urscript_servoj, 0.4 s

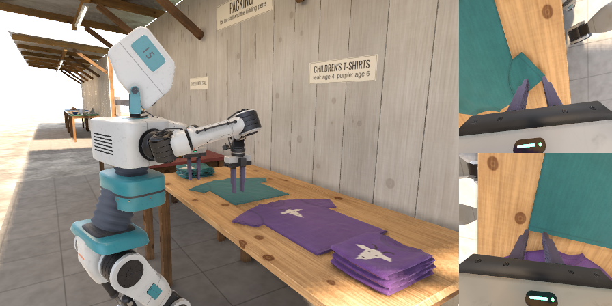R joints 108 29 -116 91 -74 73 -26, 498 -151 72, 0 0 -100, 99 -15 0, 36. L joints 102 37 -108 94 -81 79 -53, 492 180 70, 0 0 -100, -95 31 0, 36. Torso joints 293. Base. Camera -526 -1162 506, 68 71 -18, 72 -69 0
servoj([1.8796, 0.5104, -2.0315, 1.5826, -1.2948, 1.2730, -0.4507]) # right
rq_move(184) # right
servoj([1.7751, 0.6376, -1.8806, 1.6372, -1.4157, 1.3736, -0.9235]) # left
rq_move(184) # left
set_torso([0.293])
set_base([0.000, 0.000, 0.0000])

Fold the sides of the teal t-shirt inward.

servoj([1.8290, 0.4884, -2.0500, 1.5563, -1.3251, 1.2287, -0.3895]) # right
servoj([1.7268, 0.6367, -1.9003, 1.6247, -1.4530, 1.3279, -0.8873]) # left
